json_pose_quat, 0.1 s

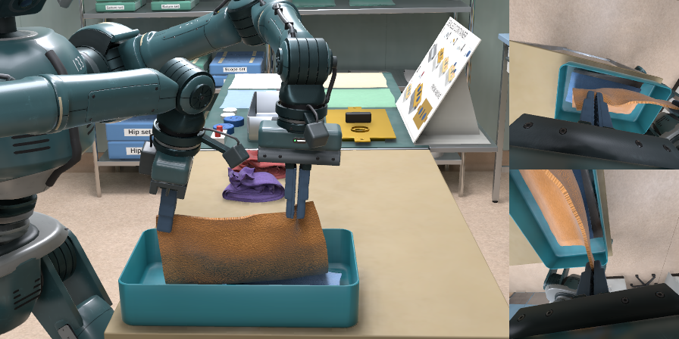R 370 -50 162, -26 5 -96, 47 -87 -17, 3. L 529 43 178, -6 -3 -100, -88 -47 6, 3. Base. Camera 1017 -852 576, -50 81 -32, 85 52 -3
{"right": {"position": [0.370, -0.050, 0.162], "rotation": [0.056, -0.958, -0.254, 0.121], "gripper": 0.003}, "left": {"position": [0.529, 0.043, 0.178], "rotation": [0.026, 0.858, -0.512, -0.017], "gripper": 0.003}, "base": [0.000, 0.000, 0.000]}

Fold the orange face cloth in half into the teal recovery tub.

{"right": {"position": [0.370, -0.049, 0.159], "rotation": [0.051, -0.959, -0.253, 0.120], "gripper": 0.000}, "left": {"position": [0.529, 0.044, 0.174], "rotation": [0.032, 0.856, -0.516, -0.010], "gripper": 0.006}}
